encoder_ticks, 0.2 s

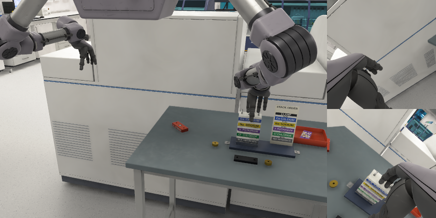R joints -49 37 121 7 -33 30, 248 -385 179, 0 1 -100, 100 3 0, 70, tips 14 4 124, 24 90 126, 5 89 125, -15 90 122, -36 87 110. L joints -21 44 126 25 -62 28, 397 395 289, 0 0 -100, -100 0 0, 96, tips 15 12 123, 26 -105 124, 5 -106 125, -16 -106 122, -40 -102 103. Torso joints 718. Base. Camera -837 -344 628, 89 26 -38, 27 -96 -1
1491,2473,3423,2125,1668,2395,70,14,4,124,24,90,126,5,89,125,-15,90,122,-36,87,110,1807,2554,3478,2330,1344,2362,96,15,12,123,26,-105,124,5,-106,125,-16,-106,122,-40,-102,103,718,0,0,2048

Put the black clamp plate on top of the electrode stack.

1485,2400,3354,2125,1738,2318,70,15,4,124,24,89,126,5,89,125,-15,90,122,-37,90,109,1807,2553,3478,2329,1343,2362,96,15,12,123,26,-105,124,5,-106,125,-16,-106,122,-40,-102,103,718,0,0,2048
